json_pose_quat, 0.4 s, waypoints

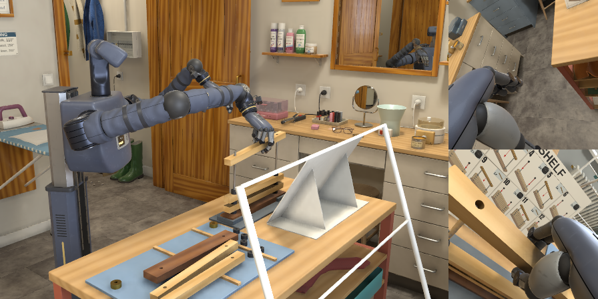R 654 -10 224, -7 -9 -99, 87 -49 -1, 10, tips 16 35 122, 23 61 124, 5 59 123, -10 43 55, -22 42 51. L 418 446 278, 0 0 -100, -100 0 0, 96, tips 15 12 123, 21 -106 124, 4 -106 125, -13 -107 122, -28 -104 102. Base. Camera 760 -1720 687, -14 96 -26, 99 14 0
{"right": {"position": [0.654, -0.010, 0.224], "rotation": [0.024, 0.862, 0.504, -0.052], "gripper": 0.010, "thumb": [0.016, 0.035, 0.122], "index": [0.023, 0.061, 0.124], "middle": [0.005, 0.059, 0.123], "ring": [-0.010, 0.043, 0.055], "little": [-0.022, 0.042, 0.051]}, "left": {"position": [0.418, 0.446, 0.278], "rotation": [0.000, -0.707, 0.707, 0.000], "gripper": 0.096, "thumb": [0.015, 0.012, 0.123], "index": [0.021, -0.106, 0.124], "middle": [0.004, -0.106, 0.125], "ring": [-0.013, -0.107, 0.122], "little": [-0.028, -0.104, 0.102]}, "base": [0.000, 0.000, 0.000]}

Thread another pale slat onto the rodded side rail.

{"right": {"position": [0.682, 0.037, 0.229], "rotation": [0.014, 0.863, 0.504, -0.031], "gripper": 0.009, "thumb": [0.016, 0.036, 0.122], "middle": [0.005, 0.058, 0.123], "ring": [-0.011, 0.042, 0.056]}, "left": {"position": [0.417, 0.446, 0.278]}}
